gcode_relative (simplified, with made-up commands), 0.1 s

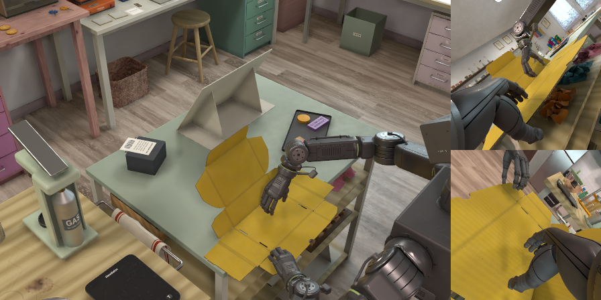R 561 -44 830, 7 -9 -99, -2 100 -9, 60, tips 13 3 105, 18 76 105, 3 76 105, -10 76 102, -23 78 91. L 402 134 811, 49 -27 -83, -71 43 -56, 61, tips 13 -3 104, 18 -76 105, 3 -76 105, -10 -76 102, -22 -74 92. Base. Camera -111 968 2027, 52 -58 -62, -74 -68 1

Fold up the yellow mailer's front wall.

T1 G91 G1 X-0.4 Y-1.6 Z-4.7 A0.4 B0.1 C0.3 S59.4
T2 G91 G1 X-1.4 Y-15.7 Z1.1 A-1.0 B-1.3 C4.0 S60.8
